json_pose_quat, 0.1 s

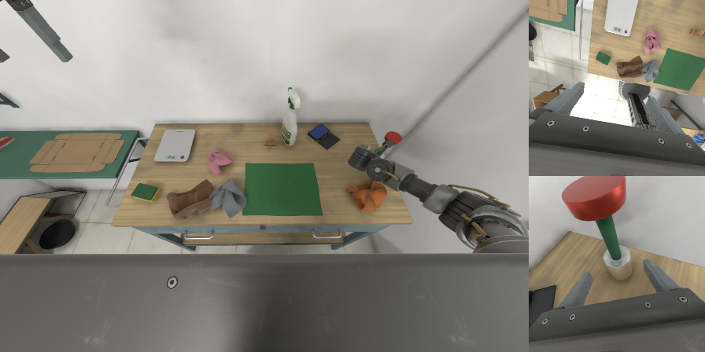R 601 -491 939, 47 -67 -58, -81 -58 0, 90. L 478 429 1414, 0 0 -100, 0 -100 0, 110. Base. Head 0 59. Camera 118 0 1574, 52 0 -86, 0 -100 0
{"right": {"position": [0.601, -0.491, 0.939], "rotation": [0.211, 0.789, -0.406, 0.410], "gripper": 0.090}, "left": {"position": [0.478, 0.429, 1.414], "rotation": [0.001, 1.000, 0.000, 0.001], "gripper": 0.110}, "base": [0.000, 0.000, 0.000], "head": [-0.001, 1.028]}

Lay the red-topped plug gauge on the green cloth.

{"right": {"position": [0.614, -0.508, 0.923], "rotation": [0.211, 0.789, -0.406, 0.409]}, "left": {"position": [0.477, 0.429, 1.414]}}
